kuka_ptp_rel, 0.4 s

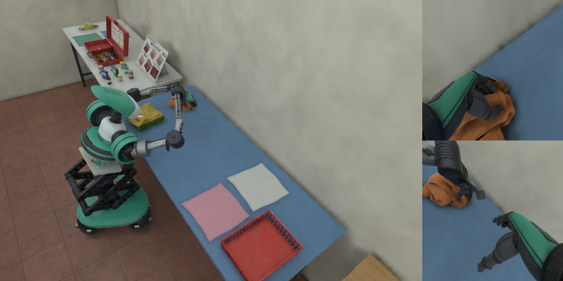R joints 133 36 -76 91 79 -89 44, 635 -97 189, 0 -1 -100, 98 18 0, 96, tips 15 -12 123, 21 105 124, 4 106 125, -13 107 122, -28 103 103. L joints 112 17 -69 58 54 -77 39, 784 93 39, -1 0 -100, -100 -2 1, 32, tips 15 -23 124, 21 -70 125, 4 -70 125, -12 -71 122, -28 -73 110. Torso joints 54. Base. Camera -256 -1365 1395, 48 53 -70, 78 -62 7

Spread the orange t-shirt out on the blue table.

L: PTP_REL {A1 -0.29, A2 -0.02, A3 -0.04, A4 0.00, A5 -0.19, A6 0.24, A7 0.08}
L: GRIP(19.8)
L: SET_thumb({thumb_x 0.1, thumb_y -3.8, thumb_z 0.1})
L: SET_index({index_x 0.0, index_y 6.4, index_z 0.1})
L: SET_middle({middle_x 0.0, middle_y 6.3, middle_z 0.1})
L: SET_ring({ring_x 0.0, ring_y 6.4, ring_z 0.0})
L: SET_little({little_x -0.1, little_y 7.5, little_z 0.0})
